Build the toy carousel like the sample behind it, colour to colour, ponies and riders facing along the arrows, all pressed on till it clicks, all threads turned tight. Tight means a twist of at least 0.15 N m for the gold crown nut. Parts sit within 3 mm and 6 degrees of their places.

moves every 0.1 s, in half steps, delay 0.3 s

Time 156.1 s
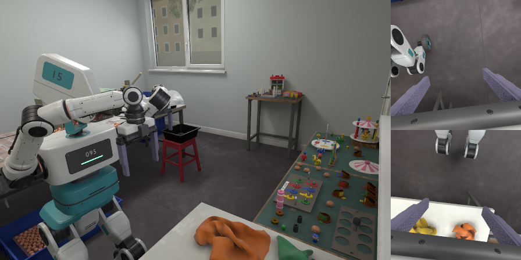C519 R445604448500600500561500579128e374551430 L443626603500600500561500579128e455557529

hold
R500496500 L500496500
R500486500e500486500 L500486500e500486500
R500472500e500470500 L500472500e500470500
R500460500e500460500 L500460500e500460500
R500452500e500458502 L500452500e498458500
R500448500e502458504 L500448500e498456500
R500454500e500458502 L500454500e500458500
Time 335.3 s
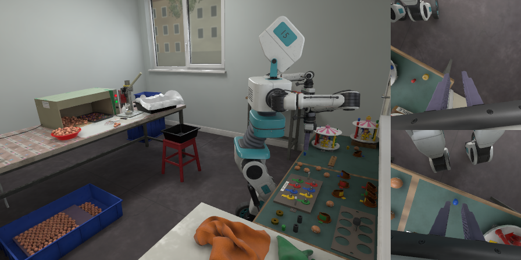C519 R668664602499600500539500592027e680569532 L714628714500600500496500600029e649571750

R500506500
hold
hold
R500500500500500500473
hold
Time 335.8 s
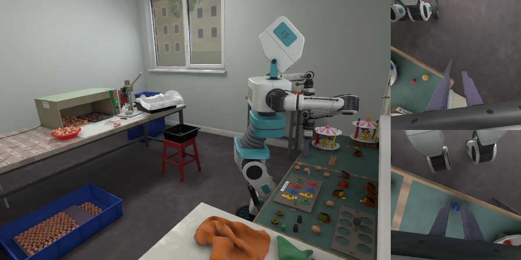C519 R668672601500600500539500592027e681575533 L714628715500600500496500600029e649571750

hold
hold
hold
hold
R500496500
R500478500
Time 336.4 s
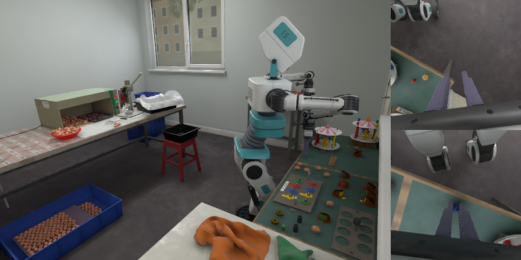C519 R668672601500600500539500592013e681575533 L714628714500600500496500600029e649571750

R500454500
R503426501
R504406505
R517398518498498501500
R533402533498494501500
R552422552500490500500
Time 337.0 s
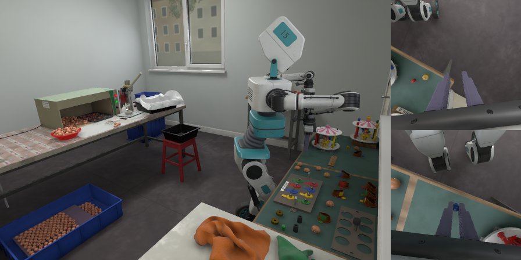C519 R669662602500600501539500592013e680569532 L714628714500600500496500600029e649571750

R565444566500488500500
R574462574500488500500
R580472578500488500500e515492573
R581476580501488497500
R581476580501488497500
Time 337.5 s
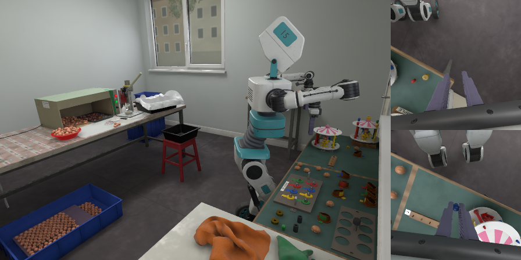C519 R679639612500600500532500595013e680557539 L714628714500600500496500600029e649571750

R578478579501488497500
R577482577501488497500
R573498570501488497500
R563516561501490497500
R543532540501494496500
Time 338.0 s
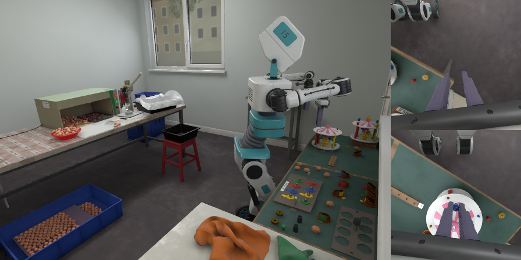C519 R701632633499600500521501598013e684558561 L714628714500600500496500600029e649571750

R524538519501496496500
R510526505
hold
R500502500
hold
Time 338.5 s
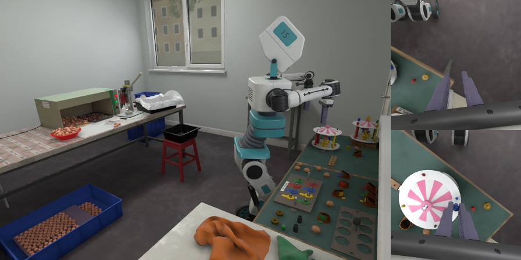C519 R715636646500600500514500599013e683564579 L714628715500600500496500600029e649571750

R497502499
R487504500
R477506502
R481504500
R494504500
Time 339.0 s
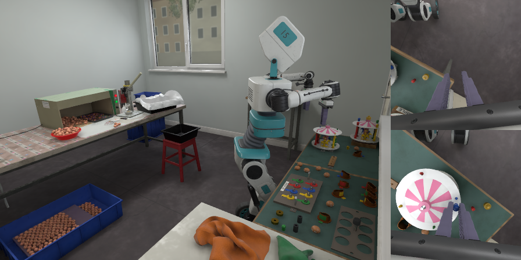C519 R715638647500600500513500599013e683564579 L714628714500600500496500600029e649571750

R500510500
R498514501
R498510501
hold
hold
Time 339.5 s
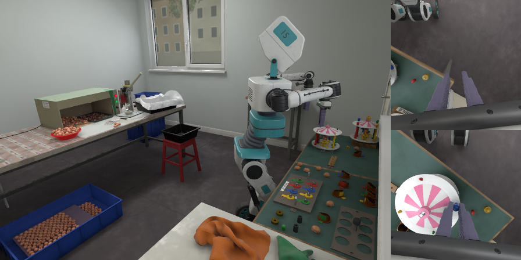C519 R712639647500600500513500599013e683565578 L714628714500600500495500600029e649571750

hold
R500508500
R500518500
R500522500
R500530500
R501530497
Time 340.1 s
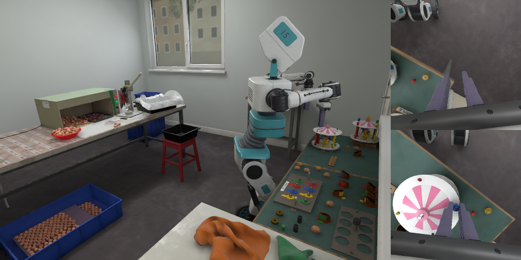C519 R712641647500600500513500599013e683566578 L714628714500600500496500600029e649571750

hold
hold
hold
R499516496
R499506496
R499498498
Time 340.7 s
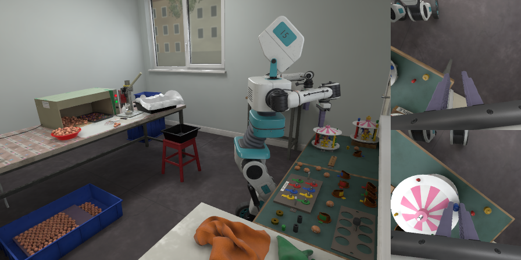C519 R712642647501600501513499599013e683566578 L714628714500600500496500600029e649571750

R499490498
hold
hold
R500496500
hold
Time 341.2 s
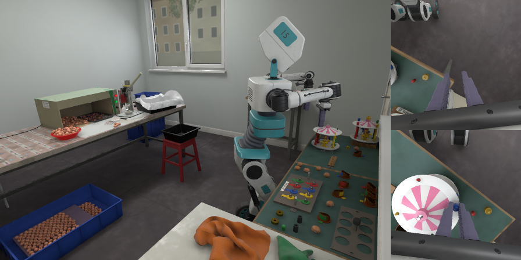C519 R712641647501600500513500599013e683566577 L714628715500600500495500600029e649571750

hold
R500498500
R500500500498500501512
R500504500
R500510500
R500508500500500500500
hold
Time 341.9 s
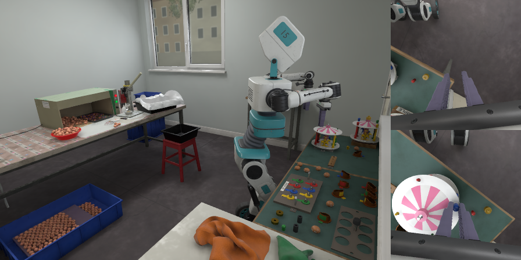C519 R712641647500600500513500599013e683565578 L714628714500600500496500600029e649571750

R499500498
R499496498 L501502497
R499480496 L506510481500488500500
R500460494 L514520461500474500500
R498440477 L523532437500460500500
R498432456 L529542418500448500500
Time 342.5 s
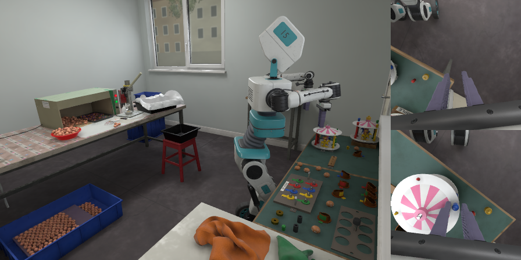C519 R712641647500600500513500599025e683566578 L714628714500600500495500600029e649571750

R498450427 L533548406500440500500e563508457
R495478406 L536548401500436500500e568508451
R494500396 L536548401499434498500
R493512394e494498396 L534550402499436498500
R493518394e487500401 L531548407500438500500
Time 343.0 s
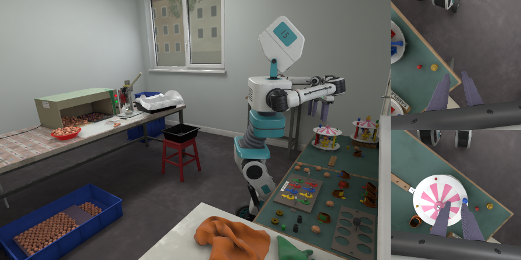C519 R711627637501600500513500599025e684558567 L720638696499600500457500590029e662573743

R495518394e479500403 L529546414500442500500
R495518394 L523536433499456498500
R494518396 L517526456499472498500
R494518396 L507514478499486498500
R493518394
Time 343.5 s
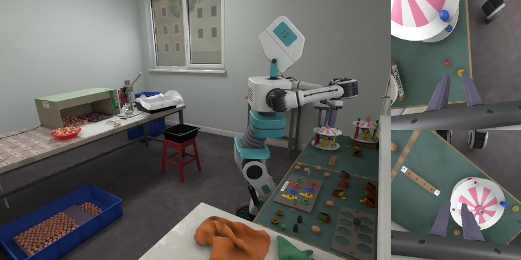C519 R709630608501600501513499599025e680557539 L729651670499600500414499551029e678578725

R493516394
R494516396 L501498502
R495516400
R496514408e449506444
R497512431
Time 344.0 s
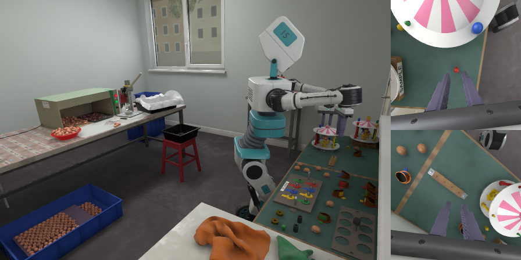C519 R707634580500600501513499599025e669561515 L730654664500600500408500539029e681580720

R499506454
R498504477
hold
hold
hold
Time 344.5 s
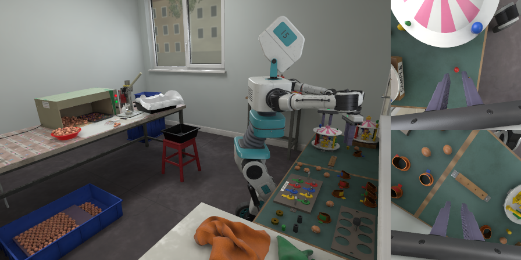C519 R705638559500600501513499599025e657563501 L731654664500600500408500539029e681579720

L500518500
L498540501500498500500
L499560503
R500500500 L501570502
L500562500
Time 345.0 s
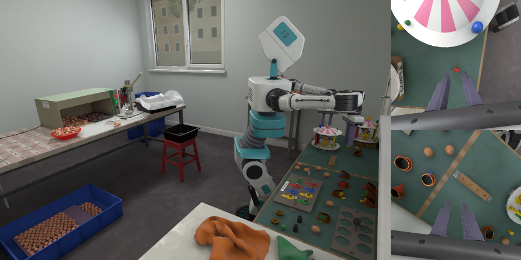C519 R705638558500600500513500599025e656563501 L731656664500600500408500539029e681580720

L500544500
L497522499
L500506500
hold
hold
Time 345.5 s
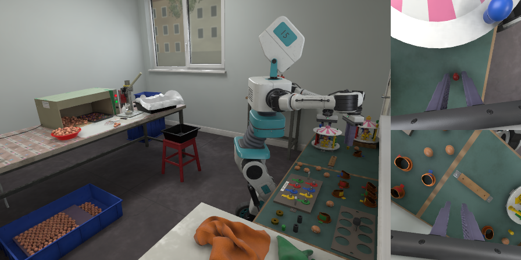C519 R705638558500600500513500599025e656563501 L730671664499600500408499538029e681587718

L500500500500500500471
hold
hold
hold
hold
hold
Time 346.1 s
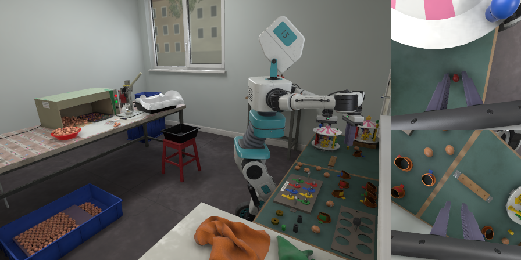C519 R705638558500600500513500599025e656563501 L730672664500600500408500538027e681588718

L500496500
L500480500
L500460500
L500436500
L500416500
L497402497
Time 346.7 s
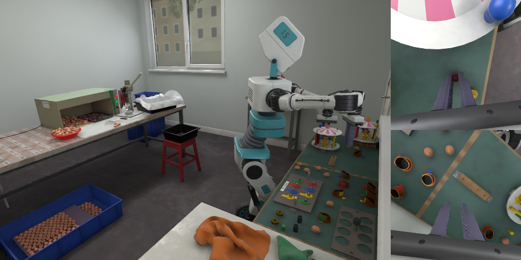C519 R705638558500600500513500599025e656563501 L730670664500600500408500538014e681587719

L494400494
L480406479500496500500
Re500502500 L466416463500492500500e506456494
L449436446501488502500
L439456434501486502500
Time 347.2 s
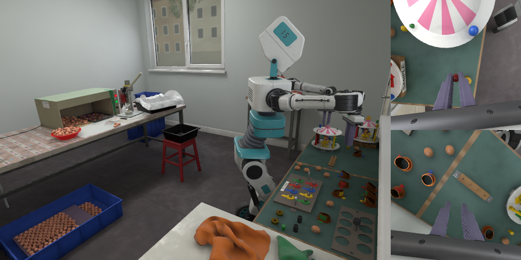C519 R705638558500600500513500599025e656563501 L730648664500600500408500538014e681577721

L433472428501486502500
L432482426500484500500
L432488426500484500500
L433494428498484501500
L440510436498486501500
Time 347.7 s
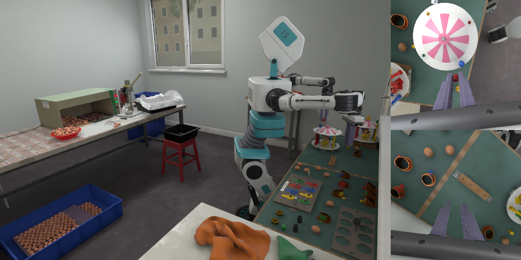C519 R705638558500600500513500599025e657564501 L715632649500600500404500528014e683569716

L450526447498490501500
L469536466499494503500
L487536486
L497522497500498500500
L500508500
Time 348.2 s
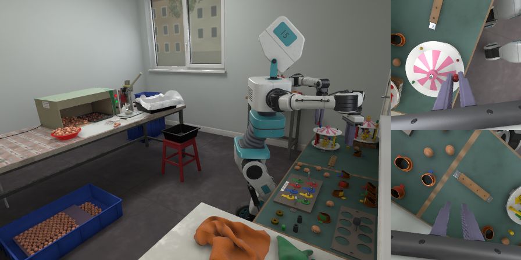C519 R705638558500600500513500599025e657564501 L698633631501600500401501515014e688569706

hold
hold
L499500492
L498502482
L497502478
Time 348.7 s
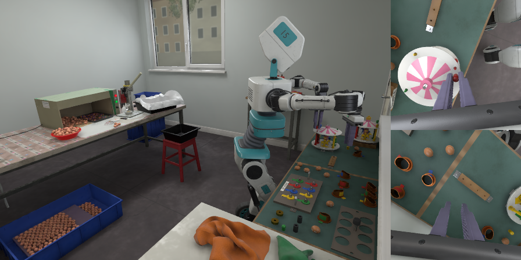C519 R705638558500600500513500599025e656564501 L696638629500600500401500513014e689571704

L496502482
L499502490
L501504497
L500510500
L500514500
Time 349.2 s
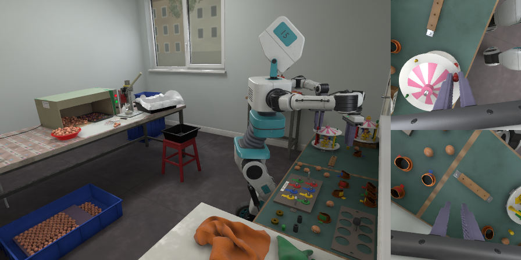C519 R705638558500600500513500599025e656564501 L696638625500600500401500513014e690572700

L500510500
hold
hold
hold
L500510500
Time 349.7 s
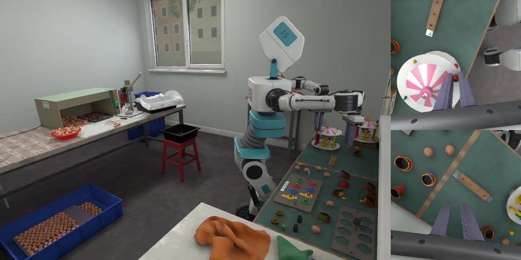C519 R705638558500600500513500599025e657564501 L696640625500600501401500513014e690573700

L500518500
L500522500
L500528500
L501528502
hold
hold
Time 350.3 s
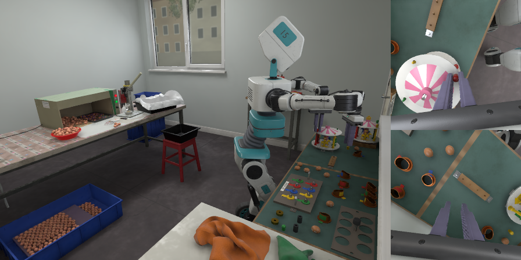C519 R705638558500600500513500599025e656564501 L696642625501600500401501514014e690574700

L501514502
L501504502
L501496502
L501490502
L500490500
hold
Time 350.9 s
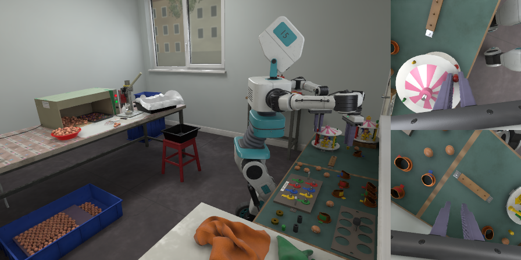C519 R705638558500600500513500599025e656564501 L696642625500600500401500514014e690574700

L498496501500500500500
L498496501
hold
hold
L500504500500500500512
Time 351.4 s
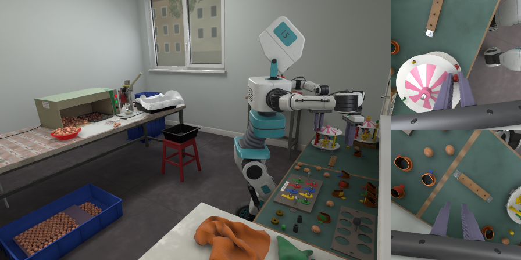C519 R705638558500600500513500599025e656564501 L696641625500600500401500514014e690573700

L500510500
hold
hold
L504500501
L500496500
